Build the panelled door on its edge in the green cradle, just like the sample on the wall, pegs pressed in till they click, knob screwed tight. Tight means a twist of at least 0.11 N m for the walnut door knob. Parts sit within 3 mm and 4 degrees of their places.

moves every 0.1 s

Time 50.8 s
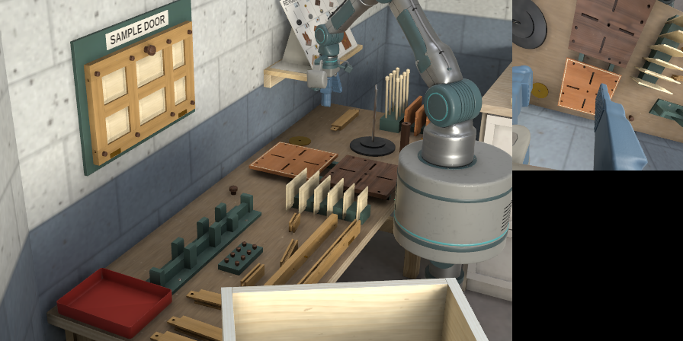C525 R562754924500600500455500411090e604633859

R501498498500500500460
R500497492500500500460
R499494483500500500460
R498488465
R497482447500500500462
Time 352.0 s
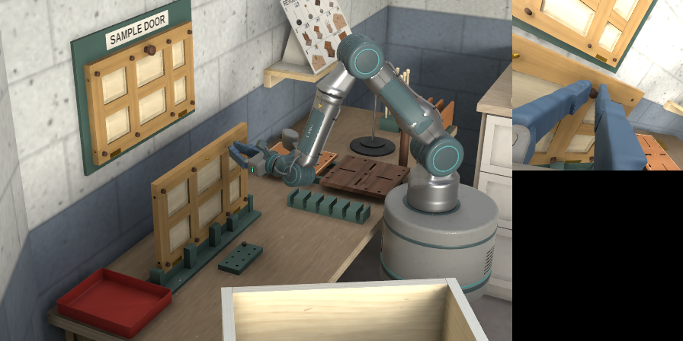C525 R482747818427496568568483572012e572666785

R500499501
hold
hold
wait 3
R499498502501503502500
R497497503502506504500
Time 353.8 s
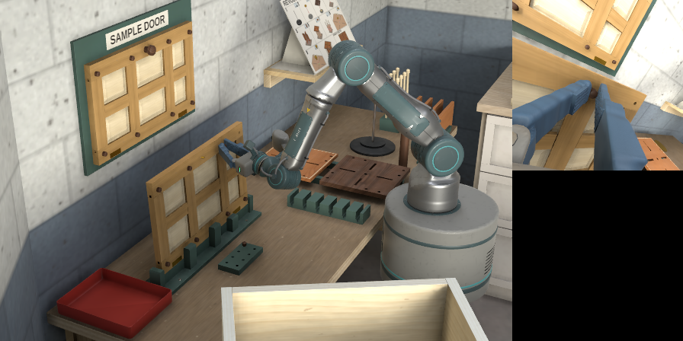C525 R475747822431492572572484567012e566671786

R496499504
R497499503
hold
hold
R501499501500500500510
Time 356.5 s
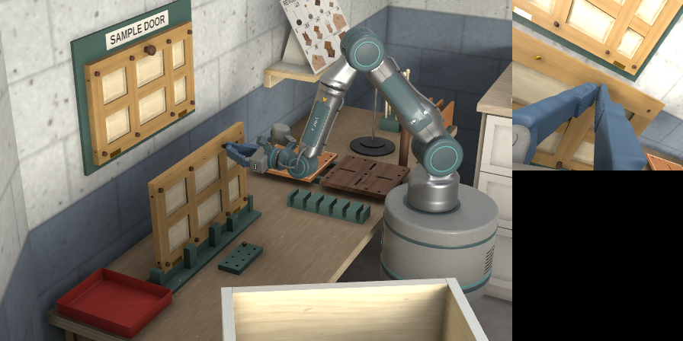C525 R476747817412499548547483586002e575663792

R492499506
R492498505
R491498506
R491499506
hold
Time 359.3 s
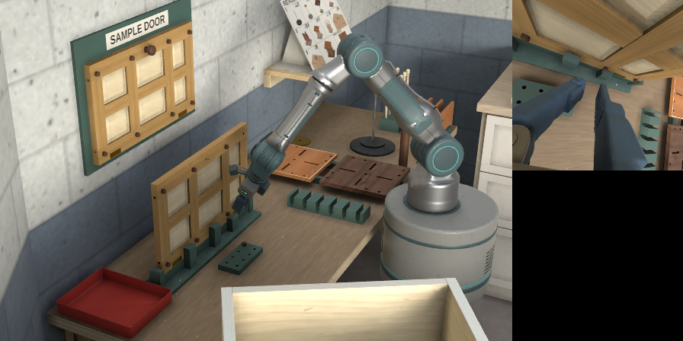C525 R489789800473585545549472583021e572665786

R507533488489507474500
R507535487488507474500
R507534488488506477500
R507530491491505481500
R505522495495503489500
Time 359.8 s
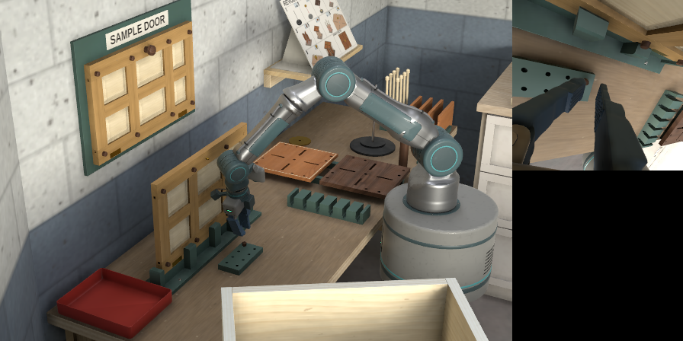C525 R491807794513595529545468583021e555682787

R503514498
R502505500
R502501501
hold
hold
hold
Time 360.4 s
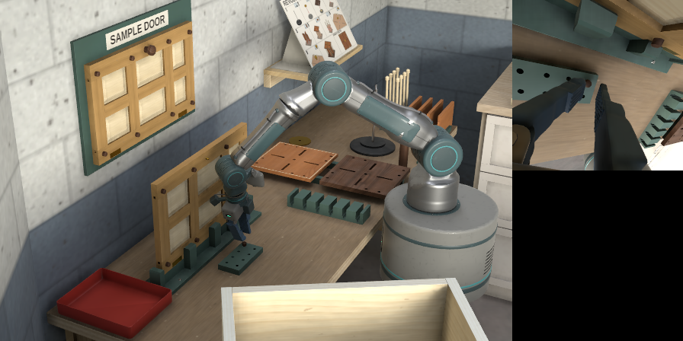C525 R491810794514595528545468583021e553686787

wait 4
R501504501
R502509501
R502514501500500499500
R501516501
R501515501
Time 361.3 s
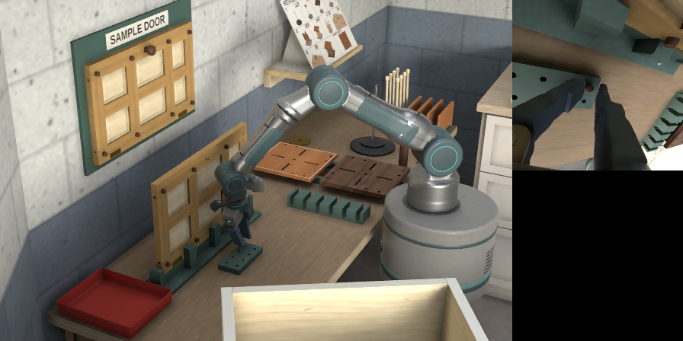C525 R491815794516595528545468583021e550689787

R501512500
R501508499
R501506499
hold
R502504500500500500489
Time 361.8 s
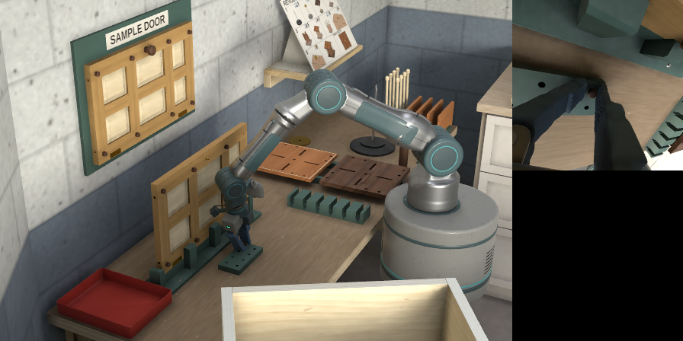C525 R491819794515595528545468583020e549692787

hold
R502504501
hold
hold
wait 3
R501497500
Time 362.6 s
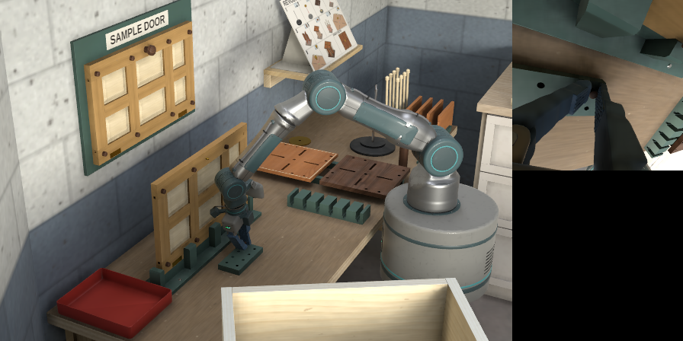C525 R491820794515595528545468583012e549692786

R502491501
R502477504502500503500
R503465510504499507500
R504458520509498515500
R505457529514497521500
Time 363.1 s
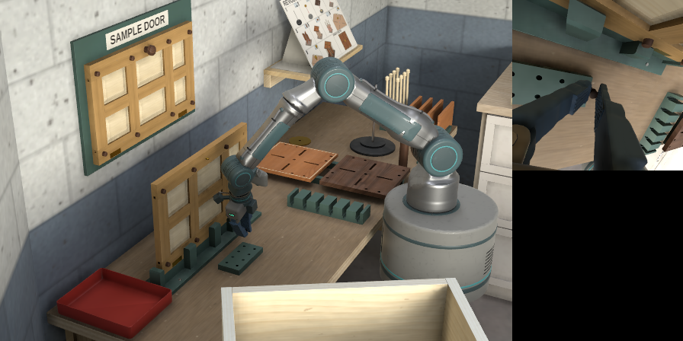C525 R492808798504594534548468582012e557680787

R506456532516497525500
R505456532516497525500
R505457531515496525500
R505458530516496524500
R506456531516497525500
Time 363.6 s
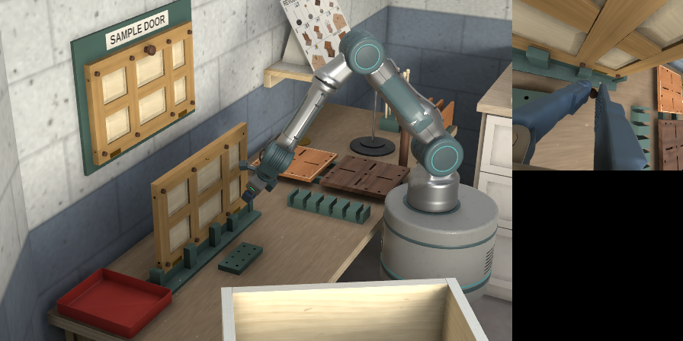C525 R495785814464574557557469576012e575662789

R506453532517497527500
R507450534518496529500
R507447535519496530500
R508442537520496532500
R508441537520496533500
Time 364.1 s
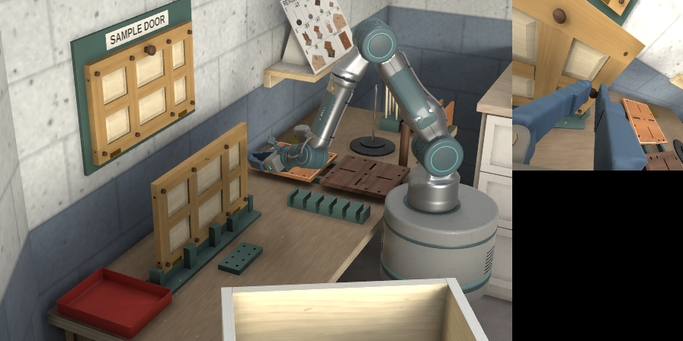C525 R499759832433527569566477572012e583657793

R503455531516496527500
R495473524511498518500
R491488516506500509500
R491497509
R495499504
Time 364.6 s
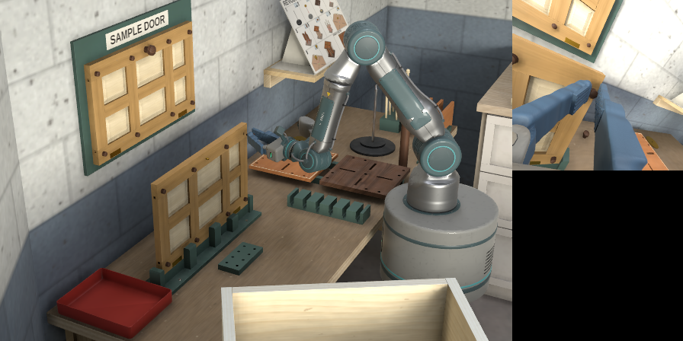C525 R496747843428496569568484571012e576661799

R499499501
hold
hold
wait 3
R499498502501504502500
R497498503503508504500
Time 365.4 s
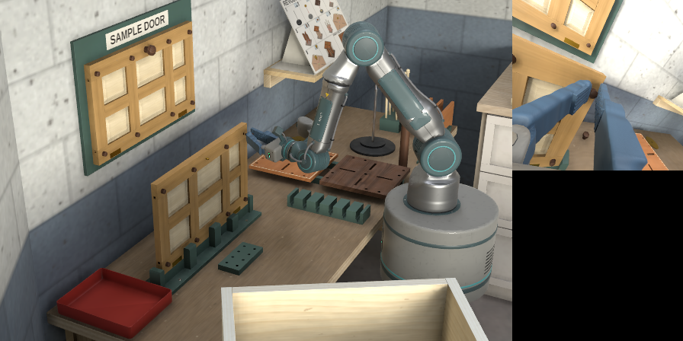C525 R495747844429495570570484570012e575662799

R495499503
R495499503
R495498505
R493498506
R491499506
